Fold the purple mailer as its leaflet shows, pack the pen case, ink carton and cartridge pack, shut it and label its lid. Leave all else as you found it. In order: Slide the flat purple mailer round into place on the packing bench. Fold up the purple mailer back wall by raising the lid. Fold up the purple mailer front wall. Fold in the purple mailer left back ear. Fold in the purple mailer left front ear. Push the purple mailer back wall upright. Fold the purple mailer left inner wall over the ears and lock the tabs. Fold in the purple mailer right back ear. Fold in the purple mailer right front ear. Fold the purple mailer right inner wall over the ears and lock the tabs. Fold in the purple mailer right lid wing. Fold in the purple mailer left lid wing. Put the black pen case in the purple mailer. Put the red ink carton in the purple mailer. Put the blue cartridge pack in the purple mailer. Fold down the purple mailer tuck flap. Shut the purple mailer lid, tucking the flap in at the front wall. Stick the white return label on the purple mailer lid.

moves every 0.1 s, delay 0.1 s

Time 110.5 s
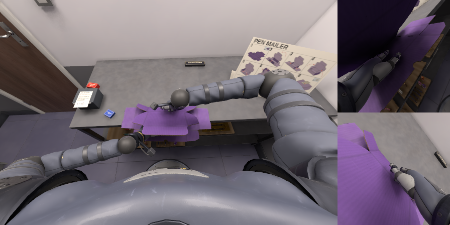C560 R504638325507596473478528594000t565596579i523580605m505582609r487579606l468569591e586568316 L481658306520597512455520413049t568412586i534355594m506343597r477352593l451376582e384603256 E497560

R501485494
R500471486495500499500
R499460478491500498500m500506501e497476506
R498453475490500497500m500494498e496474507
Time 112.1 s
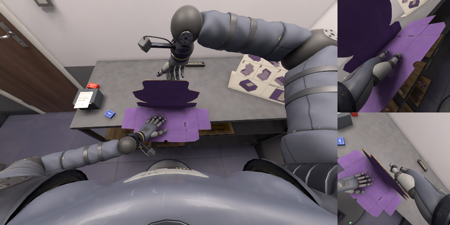C560 R504586333508593465479536591000t565596579i523581605m505584611r487579606l468569591e586542318 L481659306520597512455520413049t568412586i534355594m506343597r477352593l451376582e384603255 E497560

R500505531505500501500
R500506529505500501500 Lm499503503
R500507528505500501500
R500508527505500501500e500502500
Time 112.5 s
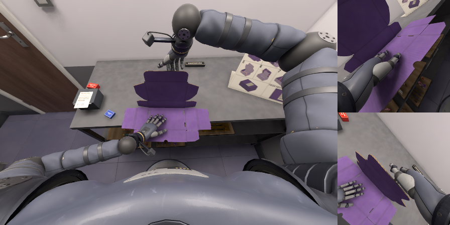C560 R505588347507596473478528594000t565596579i523581605m505584611r487579606l468569591e586543319 L481659306520597512455520413049t568412586i534355594m506343597r477352593l451376582e384603255 E497560

R500509525504500501500 Lm499503504
R500509524504500501500 Lm500504505
R501508522504500501500
R501497517 Lm500503505
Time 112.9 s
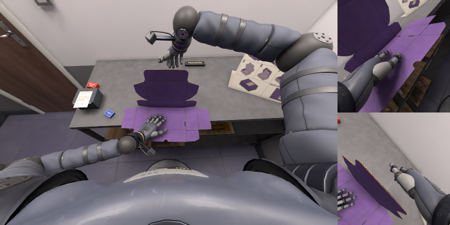C560 R505590358506598479478522595000t565596579i523581605m505584611r487579606l468569591e585544319 L481658306520597512455520413049t568412586i534355594m506343598r477352594l451376582e384603255 E497560

R500485512501500501500 Lr499511511
R499474508501500501500 Lm500502503
R499471506
R500481503 Lm499501502r499510511
